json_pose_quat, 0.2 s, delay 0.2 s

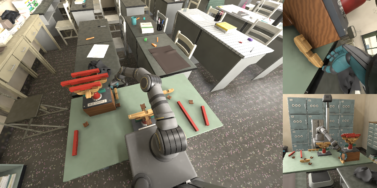R 624 194 66, 26 0 -97, 1 100 0, 27, tips 12 20 104, 18 59 105, 4 59 105. Base. Head -17 55. Camera 9 138 766, 55 -17 -82, -30 -96 0
{"arm": {"position": [0.624, 0.194, 0.066], "rotation": [0.132, 0.007, 0.991, 0.000], "gripper": 0.027, "thumb": [0.012, 0.020, 0.104], "index": [0.018, 0.059, 0.105], "middle": [0.004, 0.059, 0.105]}, "base": [0.000, 0.000, 0.000], "head": [-0.300, 0.958]}

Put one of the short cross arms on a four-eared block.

{"arm": {"position": [0.624, 0.195, 0.037], "thumb": [0.013, 0.020, 0.105], "middle": [0.004, 0.060, 0.106]}}
